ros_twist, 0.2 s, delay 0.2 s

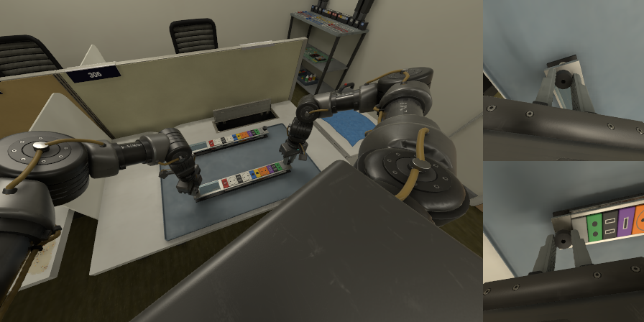R 356 -505 65, 0 0 -100, 26 97 0, 24. L 483 -70 64, 1 0 -100, 68 -73 0, 24. Base. Head -36 53. Camera 111 -44 687, 49 -36 -80, -59 -81 0

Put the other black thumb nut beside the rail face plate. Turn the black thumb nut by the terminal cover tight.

right_twist: {linear: {x: 0.002, y: -0.001, z: -0.001}, angular: {x: 0.00, y: 0.00, z: -0.22}}
right_gripper: {position: 0.039}
left_twist: {linear: {x: -0.003, y: 0.002, z: 0.000}, angular: {x: 0.03, y: 0.03, z: -0.22}}
left_gripper: {position: 0.039}
cmd_vel: {linear: {x: 0.000, y: 0.000}, angular: {z: 0.00}}
head: {pan: 0.00, tilt: 0.00}
